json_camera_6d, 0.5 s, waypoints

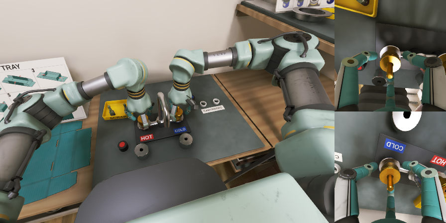R 48 3 601, -2 65 76, -100 1 -4, 63, tips 0 -40 146, 35 18 147, -33 21 147. L -107 33 576, 0 63 77, 62 -60 50, 61, tips 0 39 146, 33 -21 146, -33 -18 146. Base. Head -14 51. Camera 1445, 0 -63 -78
{"right": {"position": [0.048, 0.003, 0.601], "rotation": [0.033, 0.759, -0.650, -0.999, 0.011, -0.039], "gripper": 0.063, "thumb": [0.000, -0.040, 0.146], "index": [0.035, 0.018, 0.147], "middle": [-0.033, 0.021, 0.147]}, "left": {"position": [-0.107, 0.033, 0.576], "rotation": [-0.784, -0.482, 0.392, 0.621, -0.604, 0.499], "gripper": 0.061, "thumb": [0.000, 0.039, 0.146], "index": [0.033, -0.021, 0.146], "middle": [-0.033, -0.018, 0.146]}, "base": [0.000, 0.000, 0.000], "head": [-0.251, 0.884]}

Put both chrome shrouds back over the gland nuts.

{"right": {"position": [0.048, -0.003, 0.594], "rotation": [0.034, 0.759, -0.650, -0.999, 0.011, -0.039], "gripper": 0.066, "thumb": [0.000, -0.042, 0.146], "index": [0.036, 0.020, 0.146], "middle": [-0.036, 0.022, 0.146]}, "left": {"position": [-0.107, 0.025, 0.566], "rotation": [-0.784, -0.482, 0.391, 0.621, -0.604, 0.500], "gripper": 0.065, "thumb": [0.000, 0.040, 0.147], "index": [0.035, -0.020, 0.146], "middle": [-0.035, -0.020, 0.147]}, "base": [0.000, 0.000, 0.000], "head": [-0.249, 0.883]}
